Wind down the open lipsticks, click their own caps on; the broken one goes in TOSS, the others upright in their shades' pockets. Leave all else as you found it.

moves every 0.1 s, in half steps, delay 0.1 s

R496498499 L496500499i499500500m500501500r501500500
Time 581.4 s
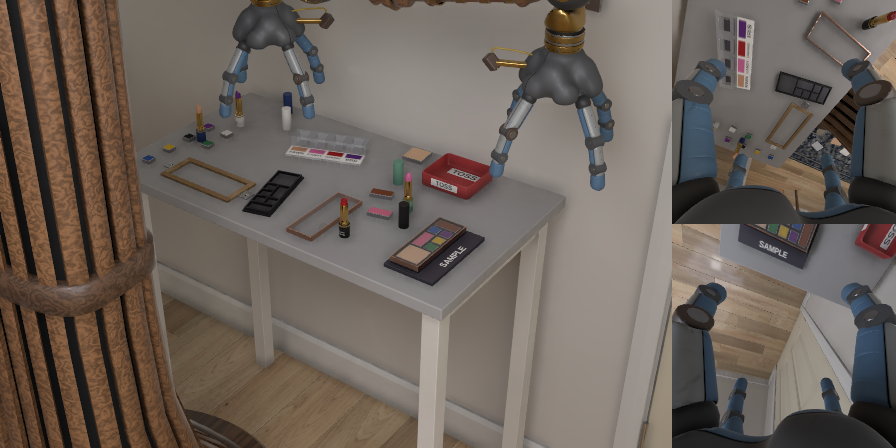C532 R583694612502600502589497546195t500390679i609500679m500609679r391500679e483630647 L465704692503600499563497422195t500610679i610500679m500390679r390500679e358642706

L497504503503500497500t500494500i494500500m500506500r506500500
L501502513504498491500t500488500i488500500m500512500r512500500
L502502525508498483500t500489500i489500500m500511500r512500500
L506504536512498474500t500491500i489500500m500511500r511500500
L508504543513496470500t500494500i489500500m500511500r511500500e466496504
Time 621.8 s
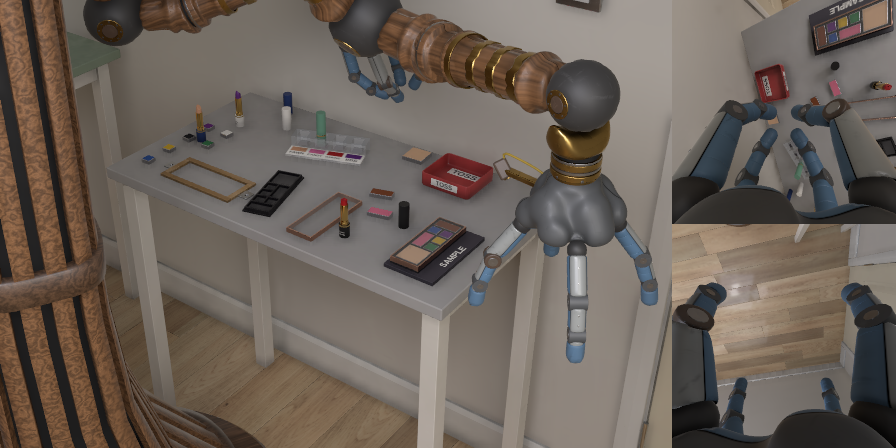C532 R568694513503600501600498495195t500390679i609500679m500609679r391500679e500630594 L524695675540592504487510401036t500528679i528500679m500472679r472501678e391661677

L512484484496498495500e554480561
L531466436503508489500e564500476
L518478482507496488500e542518383
L466530504491486497500e500514362
L455544461483498499500e492502440
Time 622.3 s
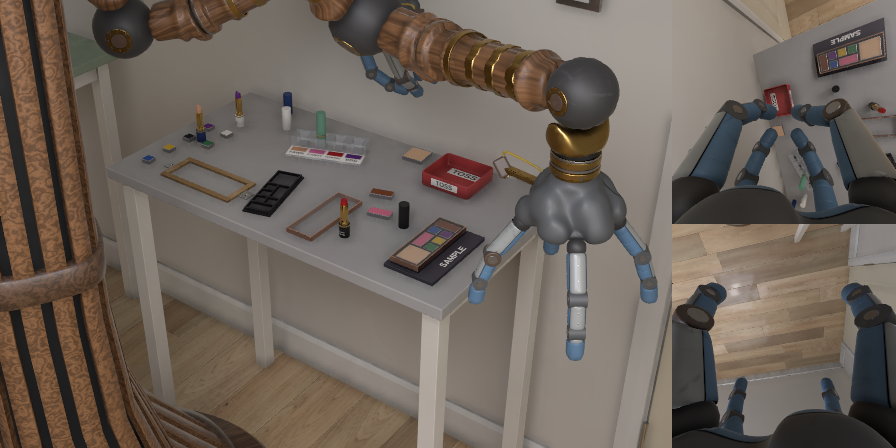C532 R568694514503600501600497495195t500390679i609500679m500609679r391500679e500630594 L531688670546589505490511401036t500528679i528500679m500472679r472501678e397663661

L473524437491502497500
L492504452494498495500
L494506466493496496500
L491510463493498496500e515506577
L488510460493498498500e511506578
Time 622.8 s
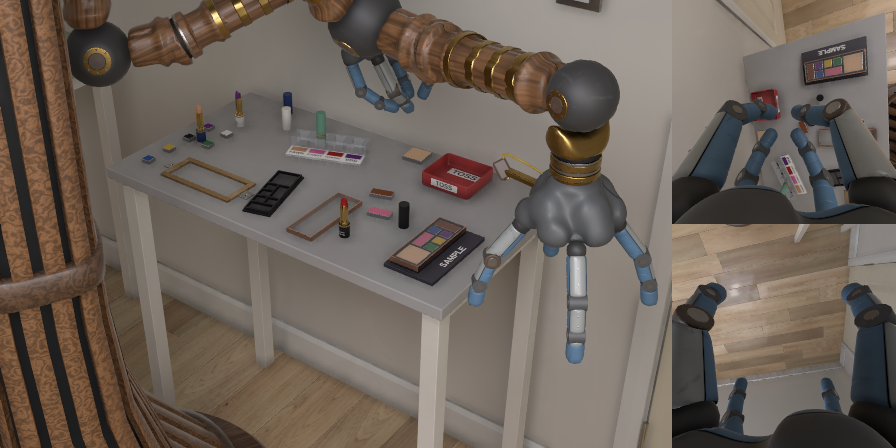C532 R568694513503600501600497495195t500390679i609500679m500609679r391500679e500630594 L526694660546589498494500400036t500528679i528500679m500472679r472501678e391662637

L487506458493498498500e516506568
L480514462493498498500e515506556
L477518465493498498500e512508553
L476518468494496500500e514506546
L472520471494496502500e514504540
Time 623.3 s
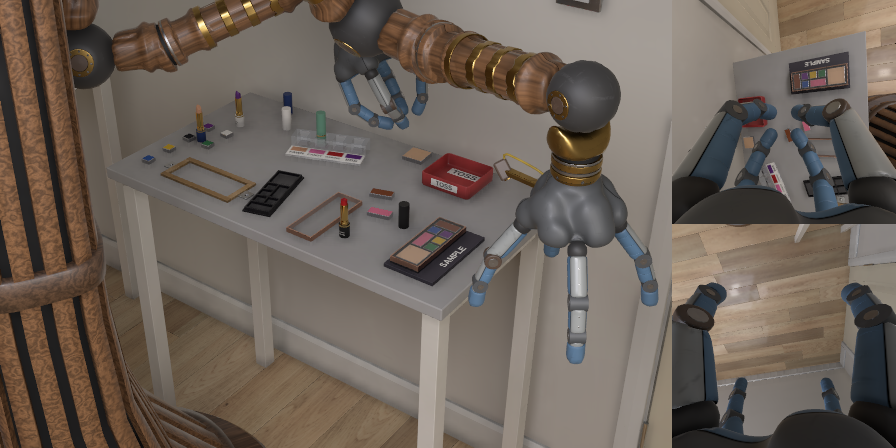C532 R568694513503600501600498495195t500390679i609500679m500609679r391500679e500630594 L523697650547588494497494400036t500528679i528500679m500472679r472501678e385662635

L468524470494498502500e512504538
L466526471494498502500e510506539
L463526476495496504500e511508536
L461528481e510506534
L460530485497498503500e509506535
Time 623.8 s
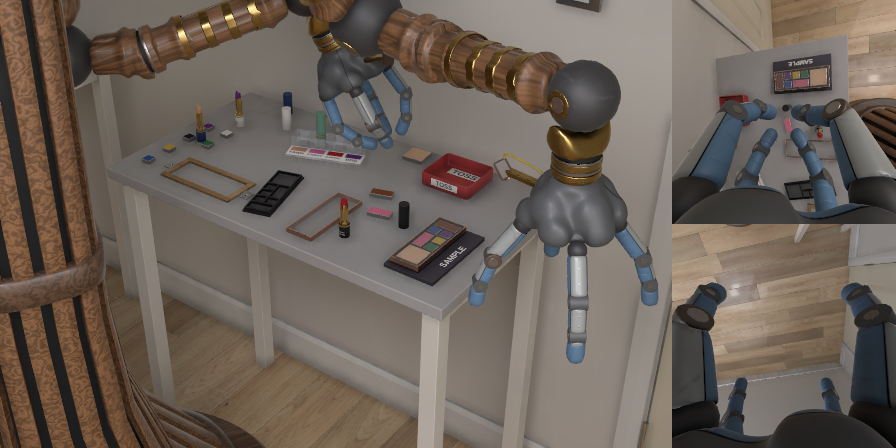C532 R568694513502600501600498495195t500390679i609500679m500609679r391500679e500630594 L515703643546589491501490401036t500528679i528500679m500472679r472501678e376661632

L460530485497498505500e510506534
L459528489499496504500e512508532
L460528493499496504500e512508532
L459528496499498504500e514508531
L460526498501498504500e516508531
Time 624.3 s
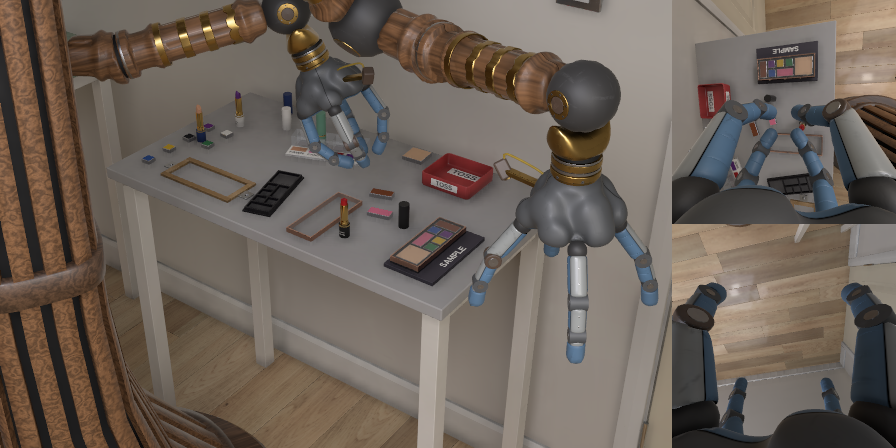C532 R568694513502600501600498495195t500390679i609500679m500609679r391500679e500630594 L505710640543590491504488401036t500528679i528500679m500472679r472501678e366660632

L462526499501498504500e516508531
L465524502501498504500e519508530
L466522504501500504500e521508529
L468520504501500504500e523510527
L472518504501498504500e527510525
